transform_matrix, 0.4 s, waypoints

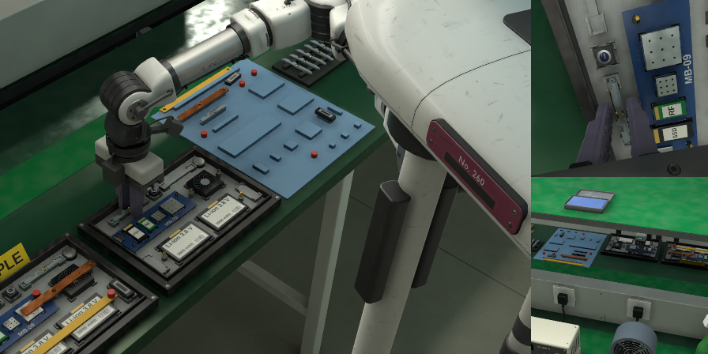R 584 327 24, 0 0 -100, -91 -41 -1, 17. Base. Camera -419 656 1040, 64 -38 -67, -44 -89 7
matrix: 0.413 -0.911 0.005 0.584 -0.911 -0.413 0.004 0.327 -0.001 -0.006 -1.000 0.024; gripper: 0.017
base: 0.000 0.000 0.000

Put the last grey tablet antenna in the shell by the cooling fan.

matrix: 0.413 -0.911 0.005 0.592 -0.911 -0.413 0.005 0.317 -0.002 -0.006 -1.000 0.049
